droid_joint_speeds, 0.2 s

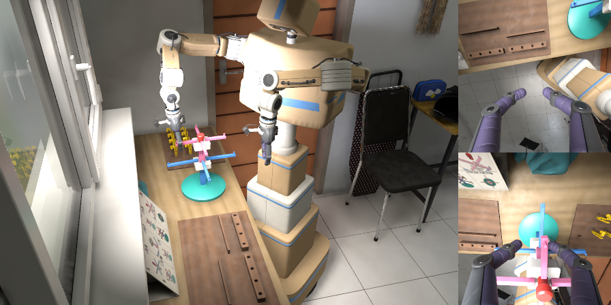R joints 106 34 -121 95 -67 16 -82, 403 -281 275, -7 6 -100, -62 -79 0, 43, tips 0 -29 146, 0 30 147. L joints 115 12 -108 106 -71 19 -133, 356 119 350, 0 0 -100, -72 -69 0, 27, tips 0 22 146, 0 -22 147. Torso joints 598. Base. Camera 1355 735 1177, -65 -51 -57, -62 79 -1

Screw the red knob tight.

[0.04, 0.12, -0.01, 0.13, -0.02, -0.03, 0.00, 0.67, 0.000, 0.000, 0.000, 0.000, 0.000, 0.000, 0.00, 0.00, 0.00, 0.00, 0.00, 0.00, 0.00, 0.78, 0.000, 0.000, 0.000, 0.000, 0.000, 0.000, 0.000, 0.000, 0.000, 0.00]
